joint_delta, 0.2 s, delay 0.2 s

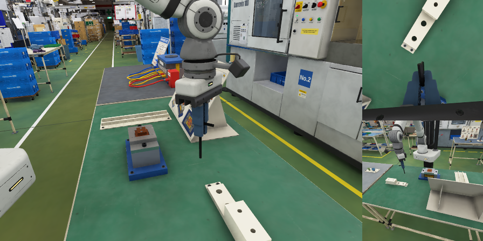R joints -14 33 91 0 56 48, 621 135 183, 1 0 -100, -57 -82 0, 5. Torso joints 512. Base. Camera 598 -315 405, -4 91 -40, 100 2 -4

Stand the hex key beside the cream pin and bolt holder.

R580582403500510247495
